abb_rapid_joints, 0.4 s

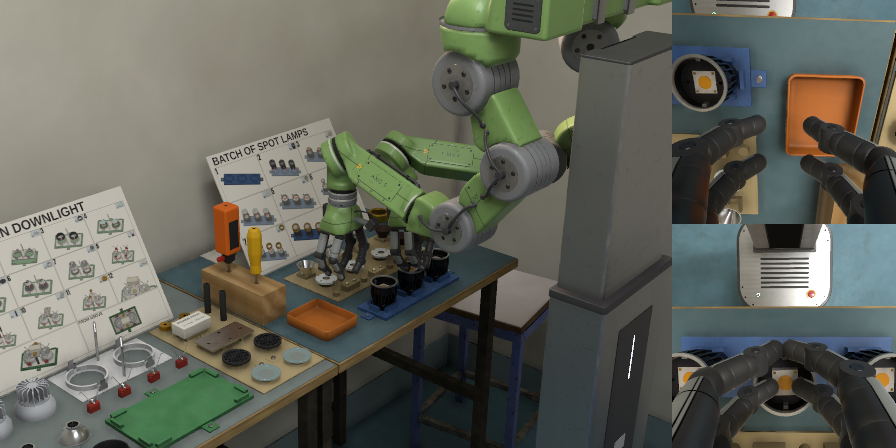R joints -32 -26 70 52 135 139 70, 333 2 81, -26 -1 -97, -2 100 0, 0, tips 18 -7 146, 18 6 146, -18 14 147, -18 -13 147. L joints -2 -37 63 81 52 -137 -36, 391 186 115, 0 0 -100, 0 100 0, 29, tips 18 23 147, 18 -23 147, -18 -23 147, -18 23 147. Torso joints 793. Base. Camera -807 1560 995, 61 -69 -39, -75 -66 0
T_ROB_R: MoveAbsJ [-32.4,-26.1,69.7,51.9,134.9,138.7,69.9], vmax, fine, tool0;
T_ROB_R: g_MoveTo 0.0;
T_ROB_R: Set_thumb [18.5,-7.1,145.8];
T_ROB_R: Set_index [18.4,6.0,145.9];
T_ROB_R: Set_middle [-18.4,13.9,147.0];
T_ROB_R: Set_ring [-18.4,-12.6,147.0];
T_ROB_L: MoveAbsJ [-2.1,-36.6,63.5,80.6,51.9,-137.1,-35.8], vmax, fine, tool0;
T_ROB_L: g_MoveTo 29.1;
T_ROB_L: Set_thumb [18.3,22.5,146.7];
T_ROB_L: Set_index [18.4,-22.5,146.7];
T_ROB_L: Set_middle [-18.4,-22.6,146.6];
T_ROB_L: Set_ring [-18.4,22.6,146.8];
Set_torso [792.7];
Set_base [0.0,0.0,0.0];

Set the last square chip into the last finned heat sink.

T_ROB_R: MoveAbsJ [-32.5,-25.9,69.2,52.1,135.2,138.4,70.2], vmax, fine, tool0;
T_ROB_R: Set_thumb [18.5,-5.3,145.0];
T_ROB_R: Set_index [18.4,2.9,144.5];
T_ROB_R: Set_middle [-18.4,6.9,144.6];
T_ROB_R: Set_ring [-18.4,-6.0,144.6];
T_ROB_L: g_MoveTo 29.3;
T_ROB_L: Set_thumb [18.3,22.1,146.1];
T_ROB_L: Set_index [18.4,-22.9,146.8];
T_ROB_L: Set_middle [-18.4,-22.7,146.7];
T_ROB_L: Set_ring [-18.4,22.9,146.9];
